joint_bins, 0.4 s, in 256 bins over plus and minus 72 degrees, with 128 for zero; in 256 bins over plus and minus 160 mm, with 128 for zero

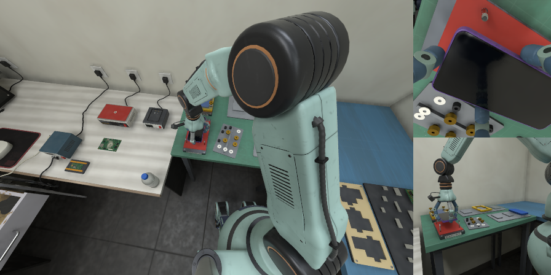R joints -32 30 105 -7 39 46, 398 263 897, 0 0 -100, 99 -15 0, 83, tips 0 -49 146, 44 25 147, -43 24 147. Torso joints 271. Base. Camera 39 210 1503, 49 0 -87, -1 -100 0

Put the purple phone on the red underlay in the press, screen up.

128 133 129 126 121 131 123 128 128 128 128 128 128 128 128 128 128 128 128 128
